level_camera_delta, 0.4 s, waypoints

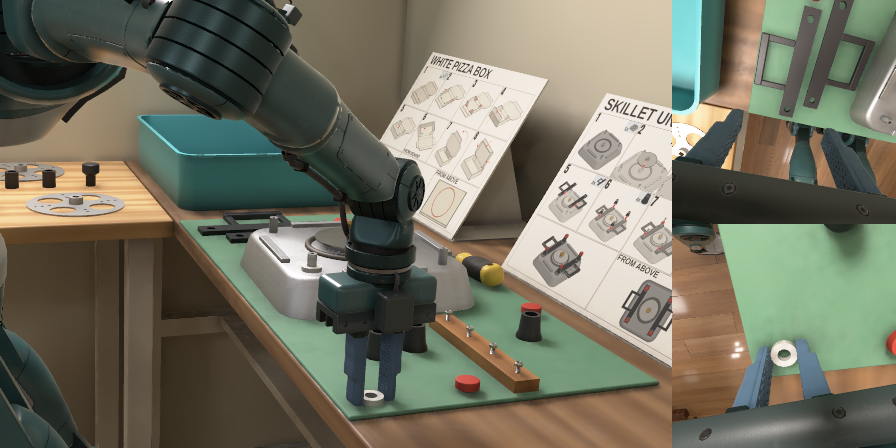R 59 422 964, 0 100 0, 89 0 45, 25. L -132 229 1602, 1 100 0, 36 -1 -93, 80. Base. Camera 1241, 1 25 97, 100 -6 0

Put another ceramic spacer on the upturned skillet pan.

R502486508500500500476 L500500500 B500500500
